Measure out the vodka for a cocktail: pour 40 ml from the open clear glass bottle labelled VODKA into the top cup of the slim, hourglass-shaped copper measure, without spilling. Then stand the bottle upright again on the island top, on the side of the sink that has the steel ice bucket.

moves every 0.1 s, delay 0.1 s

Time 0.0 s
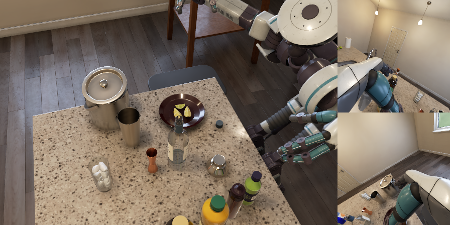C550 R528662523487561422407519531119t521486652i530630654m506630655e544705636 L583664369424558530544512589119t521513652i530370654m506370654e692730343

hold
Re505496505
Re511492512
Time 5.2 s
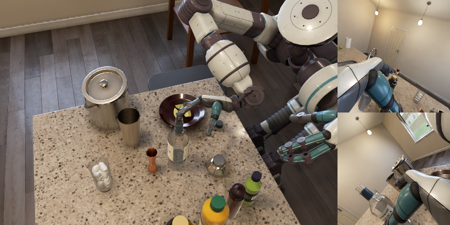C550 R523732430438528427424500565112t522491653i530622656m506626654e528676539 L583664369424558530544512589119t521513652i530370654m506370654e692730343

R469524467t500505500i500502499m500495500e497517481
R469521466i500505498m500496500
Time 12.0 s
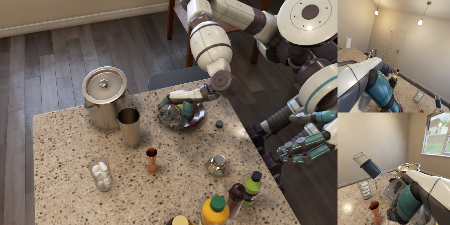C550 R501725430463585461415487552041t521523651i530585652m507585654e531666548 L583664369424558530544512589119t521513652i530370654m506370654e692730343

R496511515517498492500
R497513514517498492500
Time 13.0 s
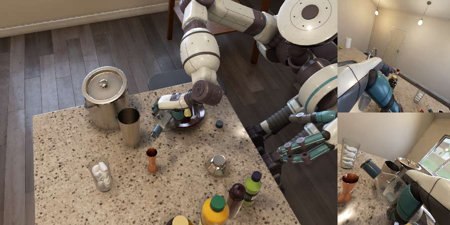C550 R498742445487599506409486539041t522523652i530585653m507585654e531668544 L583664369424558530544512589119t521513652i530370654m506370654e692730343

R499504504505499498500
R500502503504500498500
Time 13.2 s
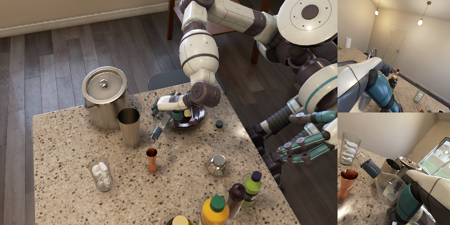C550 R498744446489599510408486537041t522523651i530585653m507585654e530669543 L583664369424558530544512589119t521513652i530370654m506370654e692730343

R500500502
hold
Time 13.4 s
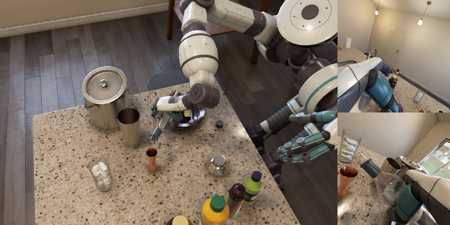C550 R498744447491599513408486537041t523523651i530585653m507585654e530669542 L583664369424558530544512589119t521513652i530370654m506370654e692730343

R500498500501500500500
Re502496499
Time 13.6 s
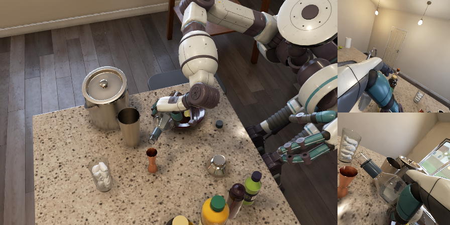C550 R498745447490599513408486537041t523523651i530585653m507585654e530669542 L583664369424558530544512589119t521513652i530370654m506370654e692730343

hold
hold
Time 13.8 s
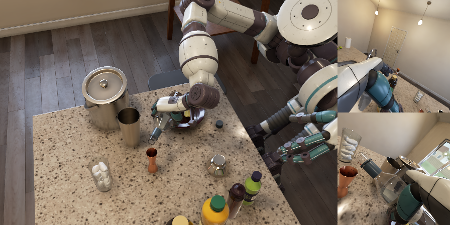C550 R498745447490599513408486537041t523523651i530585653m507585654e531669542 L583664369424558530544512589119t521513652i530370654m506370654e692730343

hold
R501498501502500499500
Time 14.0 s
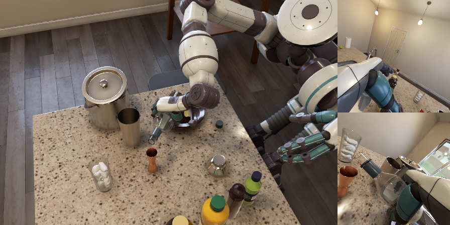C550 R498745447490599513408486537041t523523651i530585653m507585654e531669542 L583664369424558530544512589119t521513652i530370654m506370654e692730343

hold
R501498501503500499500
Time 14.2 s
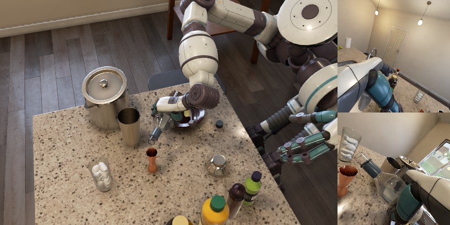C550 R498745447491599514408486536041t523523651i530585653m507585654e531669541 L583664369424558530544512589119t521513652i530370654m506370654e692730343

R500497502504500498500t502530494m500485493
R500497502505500498500
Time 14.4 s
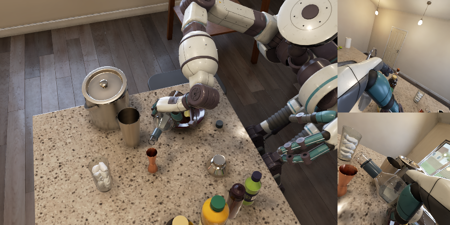C550 R498745448492598517408486536041t523523651i530585653m507585654e531669541 L583664369424558530544512589119t521513652i530370654m506370654e692730343

R501498502506500498500
R501498502506500498500
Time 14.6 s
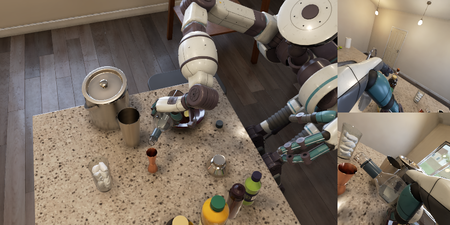C550 R498744448493598521408486536041t522523651i530585653m507585654e531668539 L583664369424558530544512589119t521513652i530370654m506370654e692730343

R500498502506500498500
R500498502506500498500
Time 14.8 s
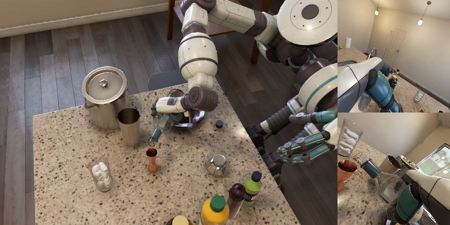C550 R498744449495597524407486535041t522523651i530585653m507585654e532668538 L583664369424558530544512589119t521513652i530370654m506370654e692730343

R501498502505500498500
R501496501505500498500
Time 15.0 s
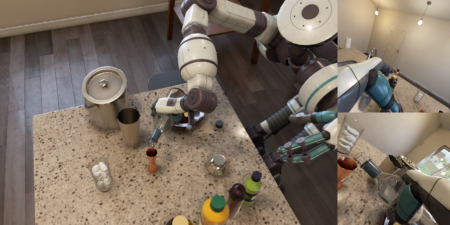C550 R498744450496596528407486535041t522523651i530585653m507585654e532668536 L583664369424558530544512589119t521513652i530370654m506370654e692730343

R501495501505500499500
R501494500504500499500
